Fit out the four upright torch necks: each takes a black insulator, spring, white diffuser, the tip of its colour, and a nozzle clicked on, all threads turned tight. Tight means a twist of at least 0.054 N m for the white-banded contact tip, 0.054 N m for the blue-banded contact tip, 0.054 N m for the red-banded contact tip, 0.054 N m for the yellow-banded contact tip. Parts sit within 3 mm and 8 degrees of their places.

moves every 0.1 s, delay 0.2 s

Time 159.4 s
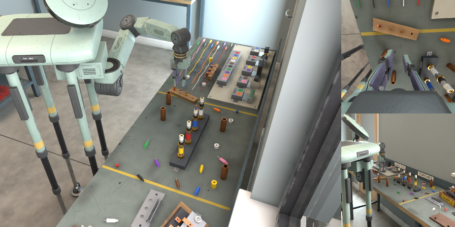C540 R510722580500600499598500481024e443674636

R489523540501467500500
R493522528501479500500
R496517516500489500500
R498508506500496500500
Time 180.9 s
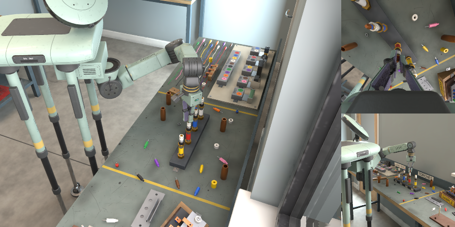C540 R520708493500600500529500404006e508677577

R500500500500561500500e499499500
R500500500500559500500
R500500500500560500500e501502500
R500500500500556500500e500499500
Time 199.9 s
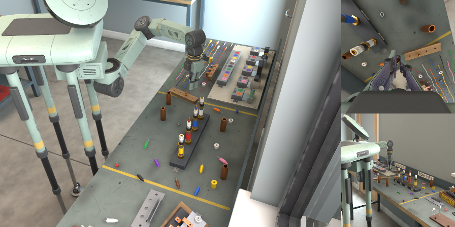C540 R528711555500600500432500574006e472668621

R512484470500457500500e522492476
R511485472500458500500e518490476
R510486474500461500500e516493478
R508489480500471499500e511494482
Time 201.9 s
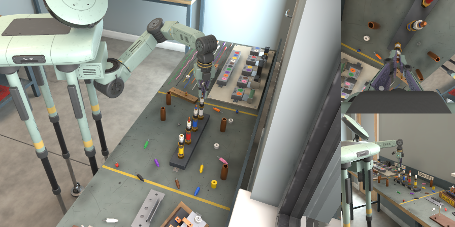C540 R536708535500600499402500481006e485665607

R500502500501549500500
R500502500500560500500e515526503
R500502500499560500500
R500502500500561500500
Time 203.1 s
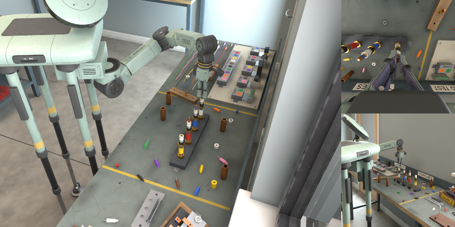C540 R537708535500600500554500584006e492676608

R500502499500561501500e502503499
R500502499500561500500e500500499
R500502499500559500500e500500500
R500502499500560500500e500499500
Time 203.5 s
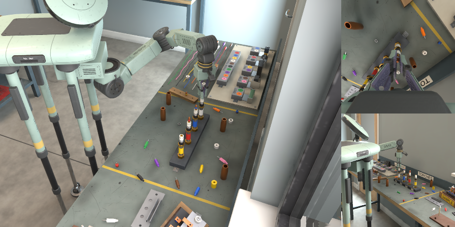C540 R537708535500600500599500511006e492676608

R499502499500561500500e502503499
R499502499500560500500e501501499
R499502499501560500500e500498499
R499502500501561500500e501501500
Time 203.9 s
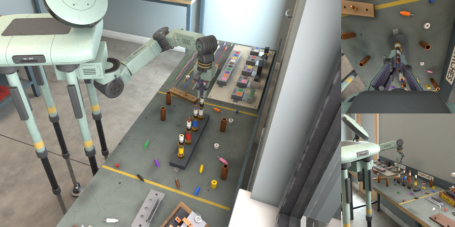C540 R537708534500600500572499431006e492677607

R499502500500560500500e501502500
R499502500500561501500e501502500
R499502500500561500500e499498500
R499502500500561500500e501503500
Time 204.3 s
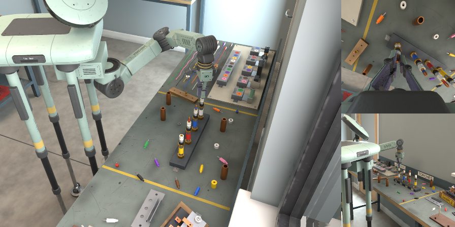C540 R537708534500600500492500400006e492677608

R499502500501557500500
R499502500501536500500
R500502500500514500500
hold
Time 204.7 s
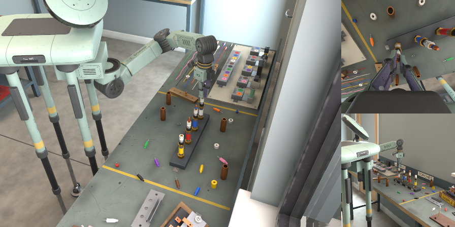C540 R536708534500600500427500432006e494679607

R500502500500501500500
hold
R500502500500500500512
hold
hold
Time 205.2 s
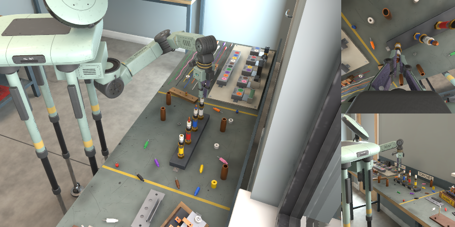C540 R536708534500600500425500434006e494680607

hold
hold
hold
R500500500500496500500
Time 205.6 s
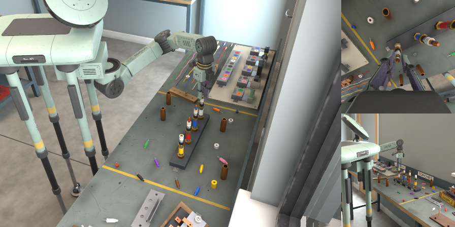C540 R536709534500600500425500434018e494680607

R500500500500476500500
R500500499500454500500
R500499499500443500500e489477500
R501500500500441500500
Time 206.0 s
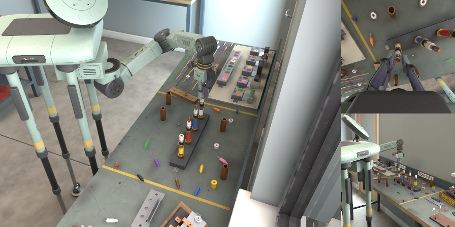C540 R536709534500600500462500407018e492677608

R501500501500441500500
R501500500499441500500e493489499
R500499500499441500500e495493500
R500500500500440500500e499499500
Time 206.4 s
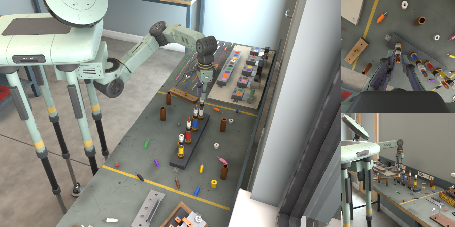C540 R537708534500600500537500407018e488668607

R501500501500440500500e503504500
R501500501500441500500e500501501
R500500501500440500500e500500501
R500500501500440500500e499499500
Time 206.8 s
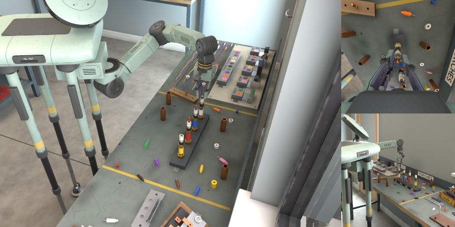C540 R537708534500600500595500470018e488668607

R500500500500441500500e499499500
R500500501500439500500e499500501
R499500501500440500500e499500501
R499500501500441500500e500502501
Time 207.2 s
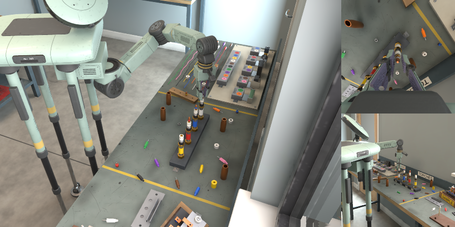C540 R537708535500600500583500555018e487668607

R500500500500440500500e500501501
R500500500500440500500e499498500
R499500500500441500500e500500500
R499500500500441500500e500500500
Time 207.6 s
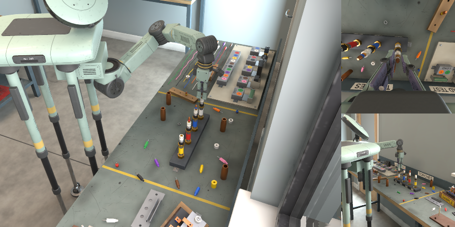C540 R537708535500600500510500600018e487668608

R499500500500440500500e501501500
R499500500500440500500e501501500
R500500499500440500500e499498499
R500500499500441500500e500499499
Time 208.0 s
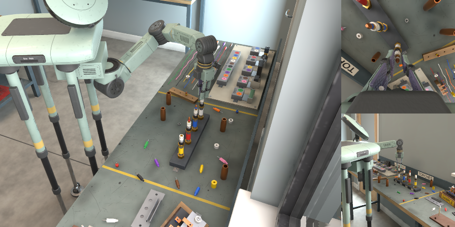C540 R536708535500600500429500571018e487668608

R500499500500440500500e497495499
R500500499500443500489
R500500499500463500500
R500499500500483500500
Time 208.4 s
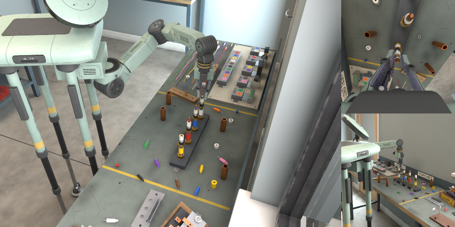C540 R536708535500600500400500492018e485665607

R500500500500494500500
hold
hold
R499500500500501500497
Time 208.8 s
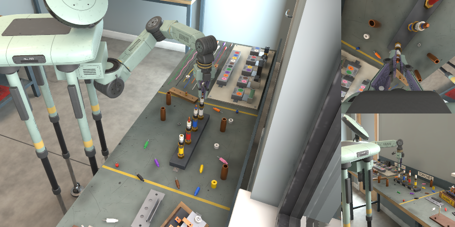C540 R536708535500600500403500476007e484663607

hold
hold
R499500500500525500500
R499500500500550500500e514523504
R500500500500560501500
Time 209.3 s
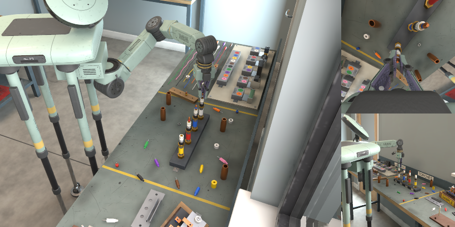C540 R536708535500600500402500480006e485664607

R500500500500561501500
R500500500500560500500
R500500500499561500500e508515500
R500500500499560500500e504508500
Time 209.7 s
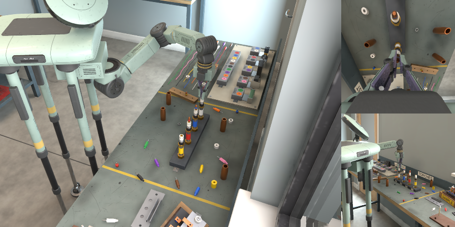C540 R536708535500600501429500570006e491674608

R500500500500561500500e500501500
R500500500500560500500e502504500
R500500500500560500500e501501500
R500500500500561500500e501501500
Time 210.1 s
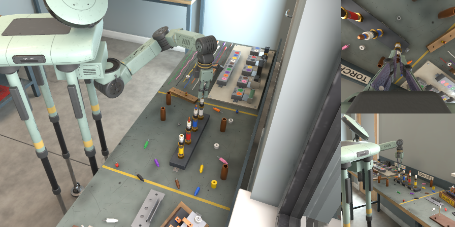C540 R537708535500600500510500600006e492676608

R500500499500561500500e499497499
R500500499500561501500e499498499
R500500499500561501500e501500499
R500500499500560500500e502502499
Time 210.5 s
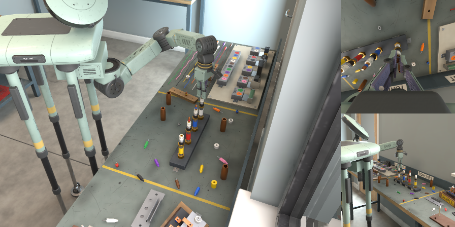C540 R537708535500600500584500554006e492676608

R500500499500559500500e501502500
R499500499500560500500e499498500
R499500499500559500500e501502500
R499500499500561500500e501500499
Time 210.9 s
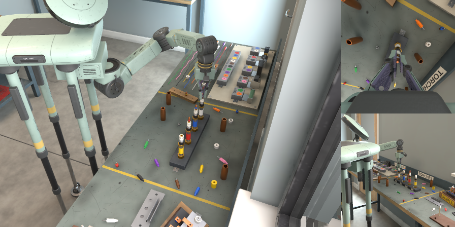C540 R537708535500600500598500480006e492676608

R499500499500560501500e502502499
R499500500500560500500e499498500
R499500500500561500500e499499500
R499500500500559500500e500499499
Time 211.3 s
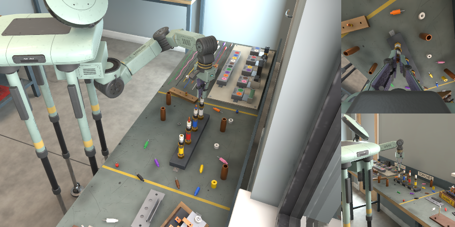C540 R537708534500600500546500411006e492676608

R499500500500560500500
R499500500500561500500e502504500
R499500500500557500500e501501500
R499500500500536500500
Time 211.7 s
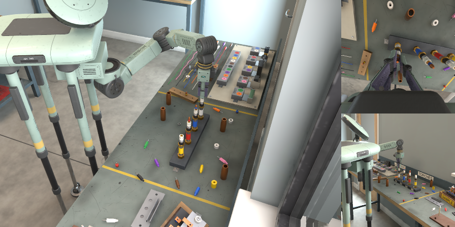C540 R537708534500600500460500408006e493678608

hold
hold
hold
R500500500500500500512
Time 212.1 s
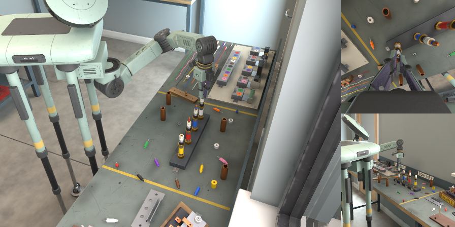C540 R536708534500600500425500433006e493679608

hold
hold
hold
hold
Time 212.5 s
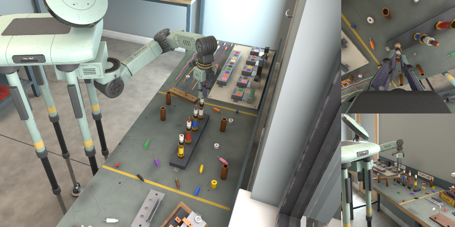C540 R536708534500600500425500433018e493679608

hold
R500500500500487500500
R500500500500463500500
R500500500500447500500
R501500499500440500500e487476499
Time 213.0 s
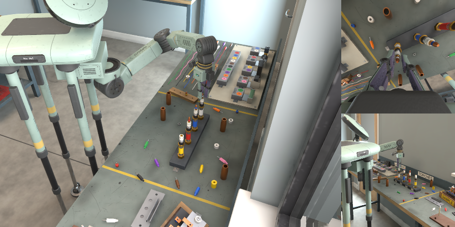C540 R536709534500600500443500418018e492676608

R501500500500441500500
R501499500500441500500e493488499
R500499500500439500500e497494499
R501500500500441500500e500500500
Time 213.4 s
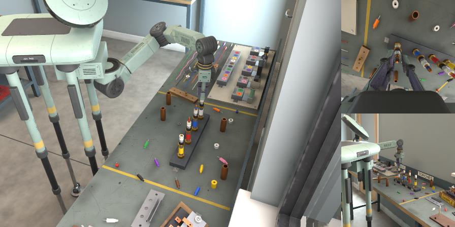C540 R537708534500600500529500404018e488668607

R501500501500441500500e502505501
R500500501500441500500e500501501
R500500501500441500500e500500501
R500500500500441500500e499499501
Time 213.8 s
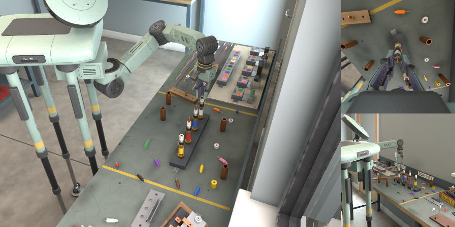C540 R537708534500600500592500461018e488668607

R500500500500441500500e499499500
R500500501500440500500e499501501
R500500501500439500500e499500501
R500500501500440500500e500501501
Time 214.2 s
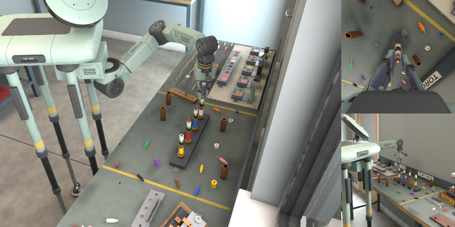C540 R537708534500600500593500535018e487668607

R499500501500440500500e500501501
R499500500500440500500e499499500
R499500500500440500500e500500500
R500500500500440500500e498497500
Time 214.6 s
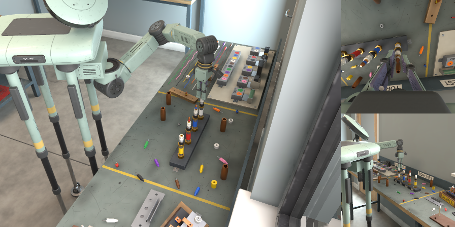C540 R537708535500600500531500595018e487668608

R500500500500439500500e500499500
R499499500500440500500e502503500
R499500499500441500500e500499499
R499500499500439500500e500500499
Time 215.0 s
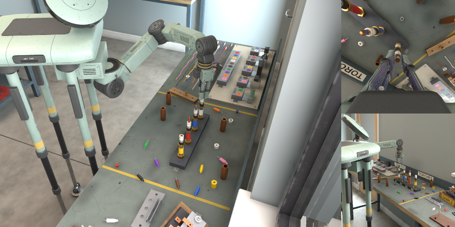C540 R537708535500600500446500584018e487668608

R500500500500440500500e497494499
R500500500500440500500e495490498
R500500500500452500489e498496499
R500500499500474500500
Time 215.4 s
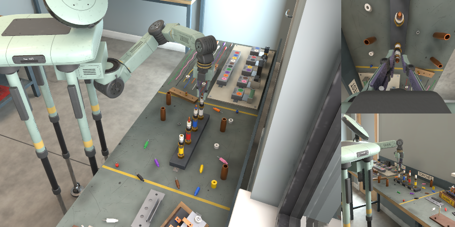C540 R536708535500600500401500511018e486666607

R500500499500489500500
hold
hold
hold
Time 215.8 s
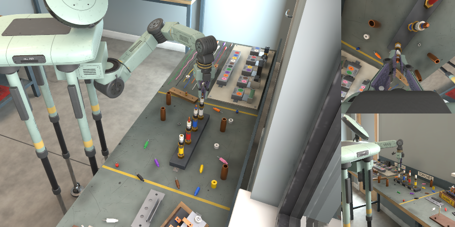C540 R536708535500600500403500475007e486665607

R500499500500501500497
hold
hold
hold
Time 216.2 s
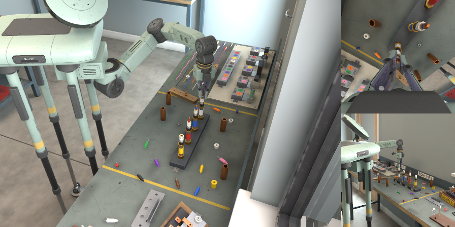C540 R536708535500600500403500476006e486665607

hold
hold
R500498500
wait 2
R500498500500524500500
R500498501500549500500e513522503
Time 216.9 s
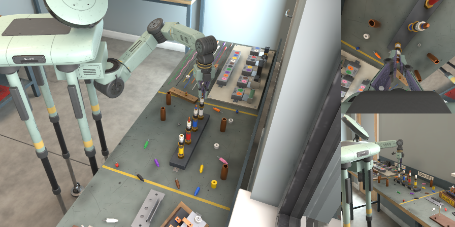C540 R536708535500600500403500476006e486665607

R500498501500560500500
R500498501500560500500
R500498500500560500500e509516499
R500498500500559500500e504507499
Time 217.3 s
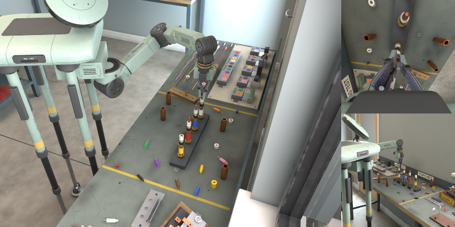C540 R536708535500600500410500543006e491675608

R500498500500561500500e499499500
R500498500500560500500e500500500
R500498500500560500500e499498500
R500498500500561500500e500498499
